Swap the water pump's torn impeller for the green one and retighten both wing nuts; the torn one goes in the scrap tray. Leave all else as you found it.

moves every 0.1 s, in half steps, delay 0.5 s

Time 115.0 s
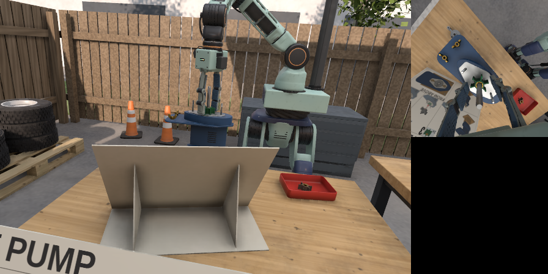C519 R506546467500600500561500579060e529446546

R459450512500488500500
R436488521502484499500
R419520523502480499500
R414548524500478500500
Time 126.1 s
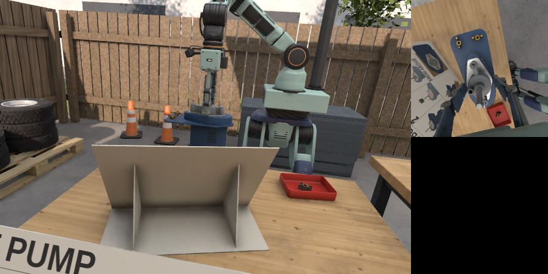C519 R506548467500600500516500599074e526451548

R453466506e492510503
R430488505500502500460e482524495
R416510498500502500460e473536482
R413526491500502500460e468544471
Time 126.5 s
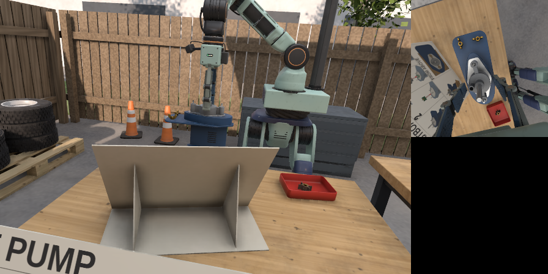C519 R506544467500600500516500599074e527449548

R419536486500502500463e470548468
R436534486e476542470
R456526490
R474514494
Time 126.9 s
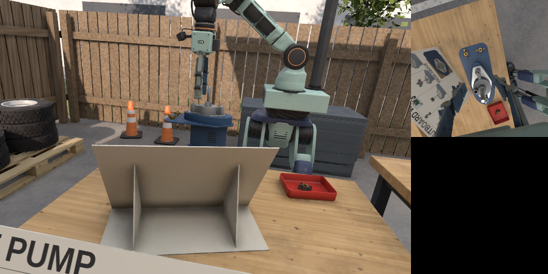C519 R494536468500600500517500599070e524452548

hold
hold
hold
hold
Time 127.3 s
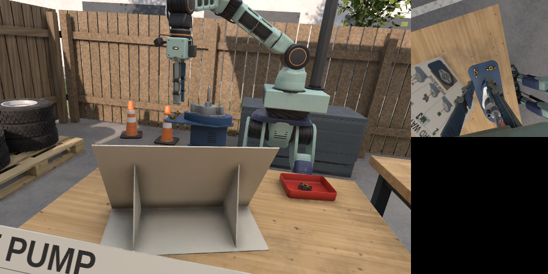C519 R478543466501600500518500598028e519462542

hold
hold
hold
R499516498500502500500
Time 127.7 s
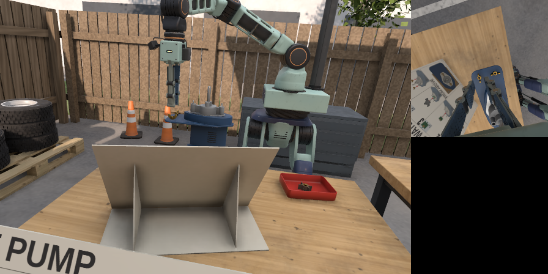C519 R476544466500600500518500598028e519462541

R499534498500504500500
R499542498
R500540500
R500532500
R500528500
R500516500
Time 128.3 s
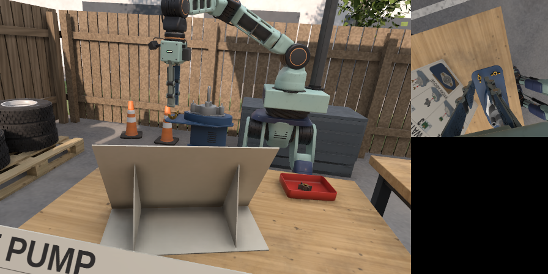C519 R476546465500600500519500598028e518463541

hold
hold
R500500500501500502472
hold
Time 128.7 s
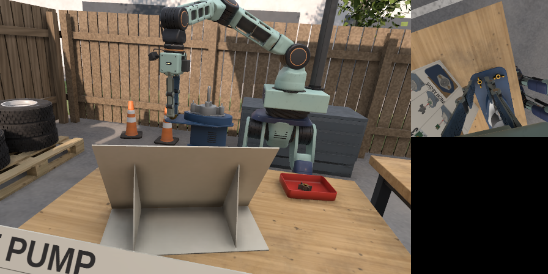C519 R476554465500600500519500598028e517466540

hold
hold
hold
hold
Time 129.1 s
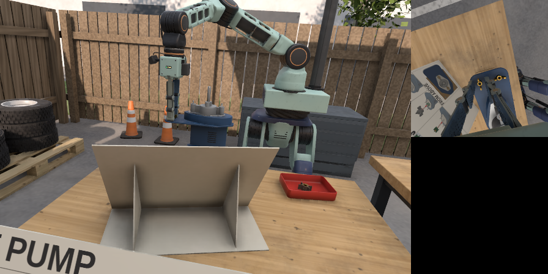C519 R476556465500600500519500598027e517466540

hold
hold
R500484500
R502466499500494500500e503494508
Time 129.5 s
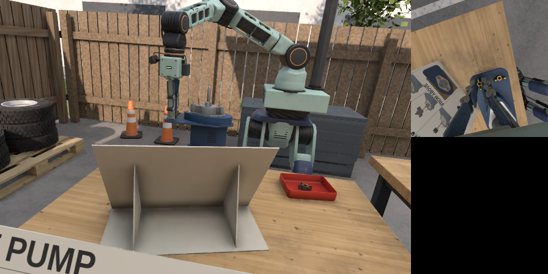C519 R476556465499600501519500598012e517466540

R508446501500464500500
R519436506500432500500
R527434508500412500500
R537440508502400499500e506486525
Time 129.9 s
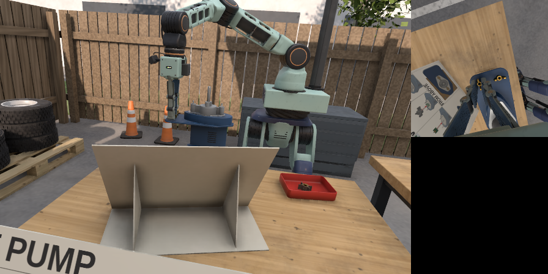C519 R476555465500600501519499598012e517466540

R547460511502400499500e502494530
R555478512502402499500e501496533
R550492511502424499500
R537498508502446499500
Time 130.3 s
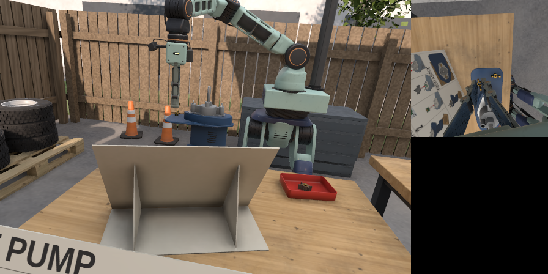C519 R480542466499600500476500597012e519461544

R520500503500472497500
hold
hold
hold
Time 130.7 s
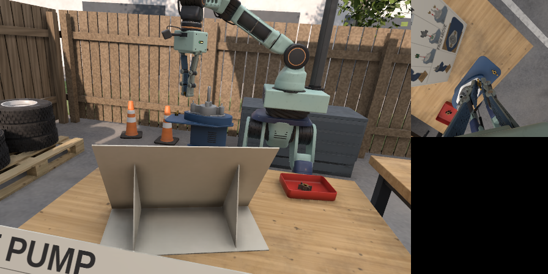C519 R489536468499600500423499564012e520460549

hold
hold
hold
R500508503
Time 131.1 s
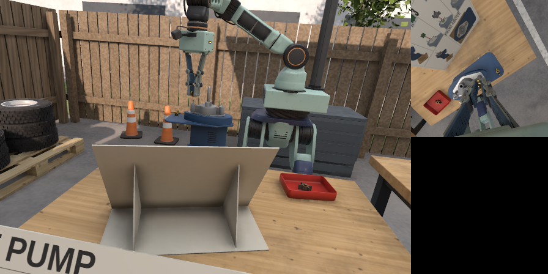C519 R493536469500600500413500549012e520460552

R501516504
R500516503
R501514502
R500512500
R500512500
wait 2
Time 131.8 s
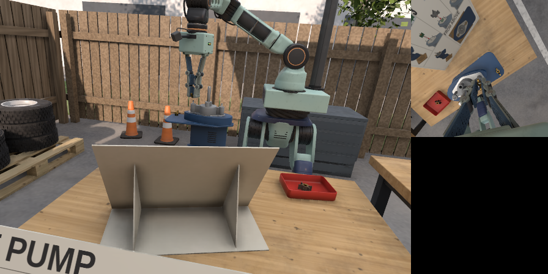C519 R493538469500600500413500550012e519460552

hold
R498504501
R500510500500504500500
R500508500500522500500
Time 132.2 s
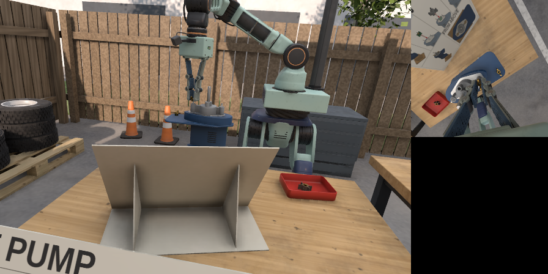C519 R493540469500600500413500550012e519461552

R498506501500548500500e504494499
R498506501500580500500
R498506501500604500500
R498506501500616500500e519468492
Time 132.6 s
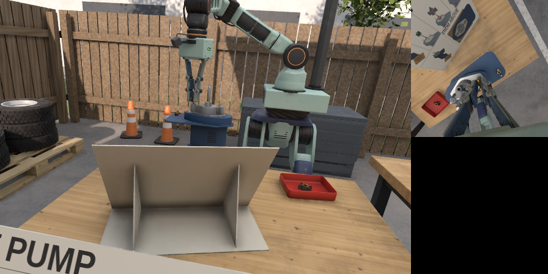C519 R493541469500600500414500551012e519461552

R500506503500618500500
R500506503500616500500
R500506503500618500500e523470484
R500506503502618499500
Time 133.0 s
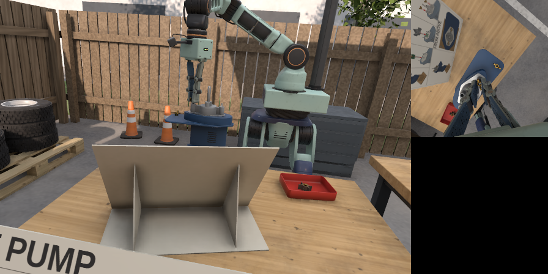C519 R493541469500600500443500582012e520459552

R500506503502616499500
R502506503500618500500e523472481
R502506503500618500500
R502506503502620499500
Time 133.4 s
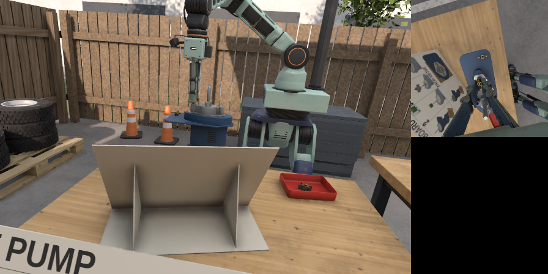C519 R493541469499600500525501597011e525452549

R502506503502618499500e524478475
R502506503502616499500
R502508503500616497500
R502508503500620497500e523482474
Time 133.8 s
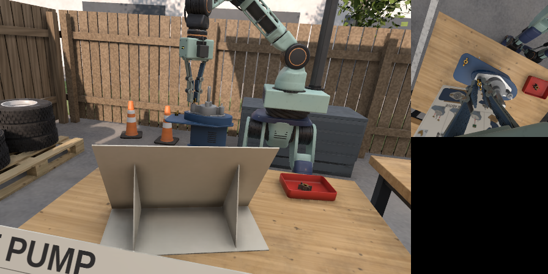C519 R493541469499600499590501544012e530445545

R501508502502620499500e522486475
R503508500502618499500e520488476
R501508502502616499500
R501508502502618499500
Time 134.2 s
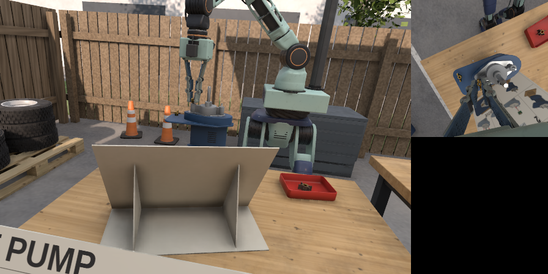C519 R493541469499600499587500450012e537439539

R501508502502618499500
R501508502500618500500e517492478
R501508502500618500500
R501508502499618498500
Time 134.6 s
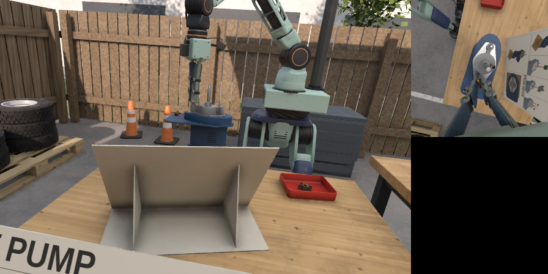C519 R493541469499600499528500404011e540437535

R501508502500616500500
R501508502502618499500e515498477
R500508503502618499500e512500479
R500508503502618499500e514498478
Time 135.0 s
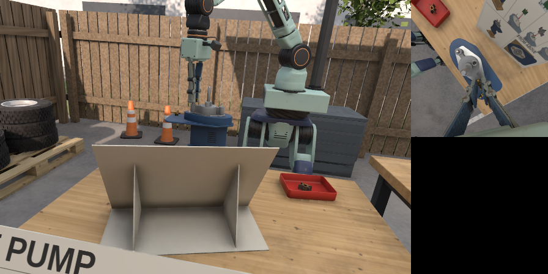C519 R493541469499600500445499417011e545434529

R500508503500610500500e514498478
R500508503500568500500
R500508503502524499500
R500508503502506499500
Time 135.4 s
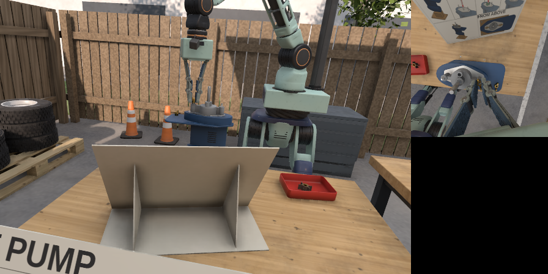C519 R493541469500600499400500498011e550432524

hold
R500508503500500500513
hold
hold
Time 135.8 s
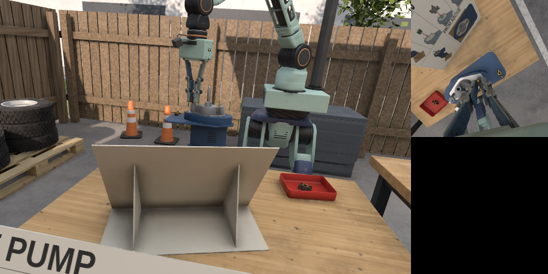C519 R493541469499600499412500548011e552432521

hold
R502496499502498499500
R502482499502486499500
R502470499500468500500
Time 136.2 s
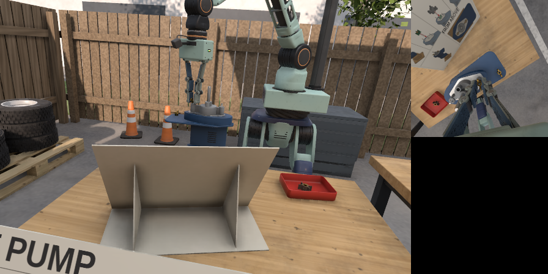C519 R493542469499600499413500549019e552432521

R500472500498442501500
R500484500500416500500
R500494500500396500500e483504522
R500500500500386500500
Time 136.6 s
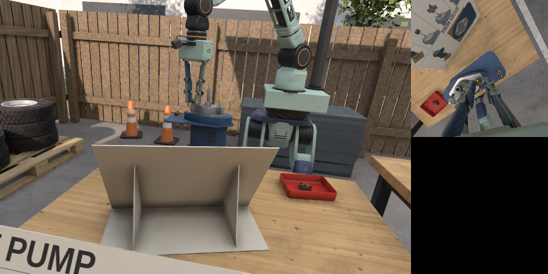C519 R493540469500600500410500545025e552432521

R498500501500382500500
R500500500500380500500
R500500500500380500500e477508523
R500502500500380500500
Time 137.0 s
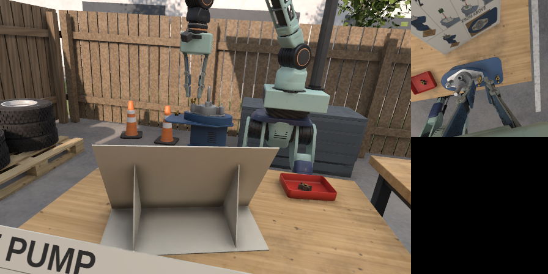C519 R493536469500600500400500499025e553431523

R500500500500380500500
R502500499500380500500e476512522
R500500500502382499500
R498500501502382499500
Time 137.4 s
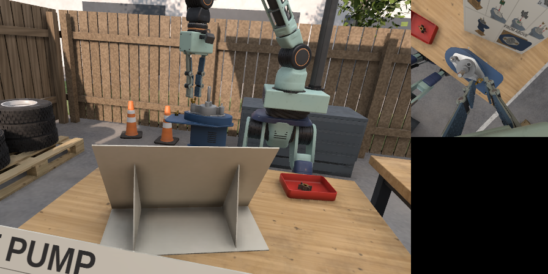C519 R493536469499600500438499422025e549432528

R500500500500380500500e474516526
R502500499500380500500
R500500500500380500500
R499500498500380500500e473520524
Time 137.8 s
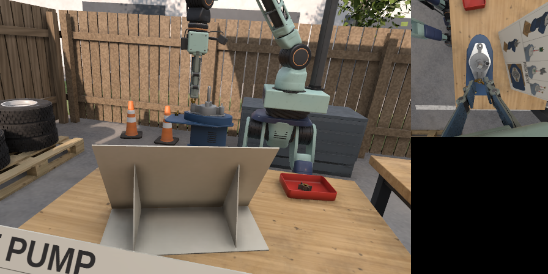C519 R493536469500600500533500405025e543435534

R500502500500380500500
R500502500500380500500
R500500500500380500500e470528524
R500500500500382500500
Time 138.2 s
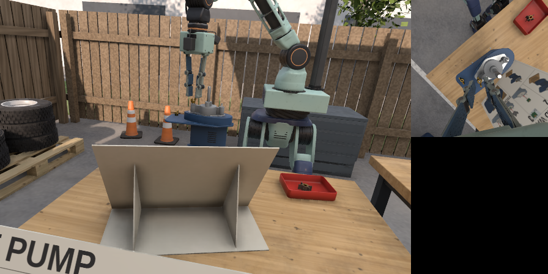C519 R493536469499600500590501457025e539437538

R498500501500380500500
R502500499500382500500e472532520
R502500499500380500500
R498502501500380500500
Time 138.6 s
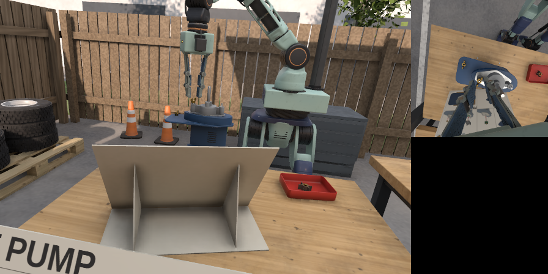C519 R493536469499600500590501543025e534441543

R500500500501382502500e476534515
R502500499501382502500
R500504500500398500500
R500510500500414500500
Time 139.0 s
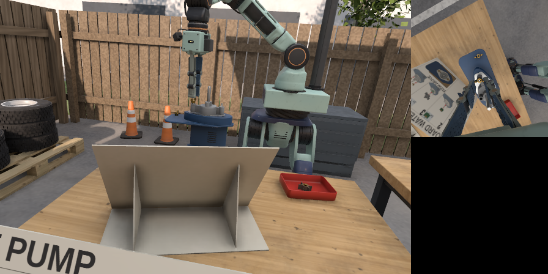C519 R493536469500600500511500599025e526450549

R500520500500440500500e483530507
R500528500500462500500
R500520500500482500500
R500508500
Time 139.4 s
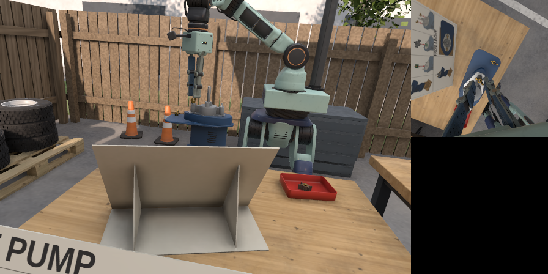C519 R493537469500600500433500574025e522457552

hold
hold
R500500500500502500475
hold
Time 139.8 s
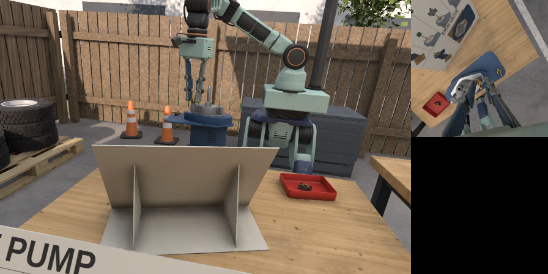C519 R493541469500600500413500549025e519461553

R500500500500500500500
hold
hold
hold
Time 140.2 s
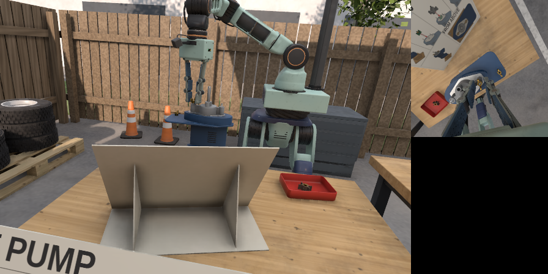C519 R493541469500600500413500549025e519462553

R500500500500508500500
R500500500500550500500
R500500500500594500500
R500500500500616500500e519468489
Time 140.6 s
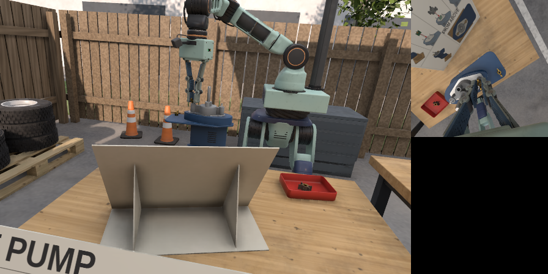C519 R493541469500600500413500549012e519462553

R500500500499618498500
R500500500499620498500
R500500500500620500500e523468484
R500500500500620500500
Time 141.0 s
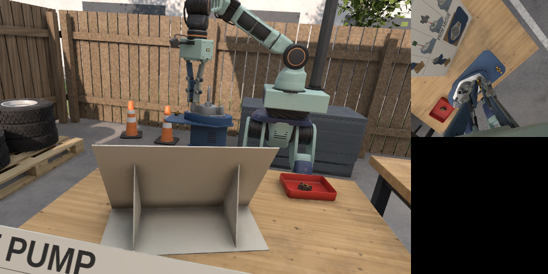C519 R493541469500600500428500570012e520460552

R500500500500618500500
R500500500502618499500e524472478
R500500500502620499500
R501502502502622499500
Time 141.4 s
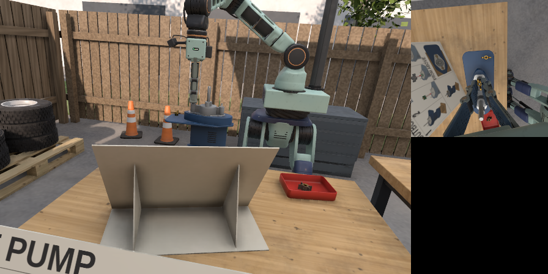C519 R493541469500600499509501600012e524453549

R501502502502620499500e525476477
R501502502502618499500
R501502502502622499500e524480475
R501502502502622499500
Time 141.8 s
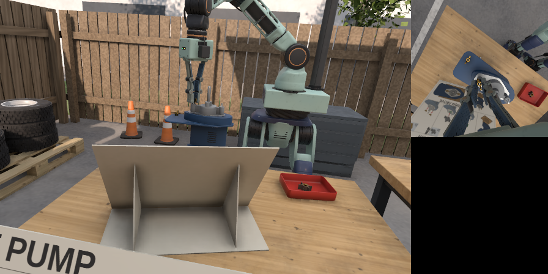C519 R493541469500600499583500556012e529446545

R501502502500620500500
R501502502500620500500e523486477
R501502502502618499500
R501502502502622499500
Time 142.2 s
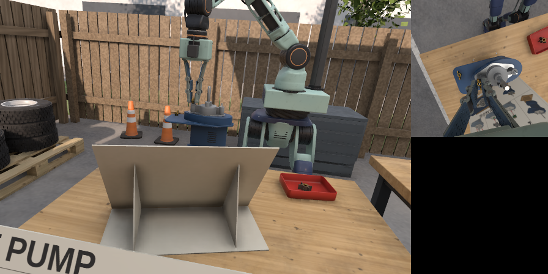C519 R493541469500600499595500470011e535440540

R501502502500622500500e520488476
R501502502500620500500
R501502502502620499500
R501502502502620499500e518494477
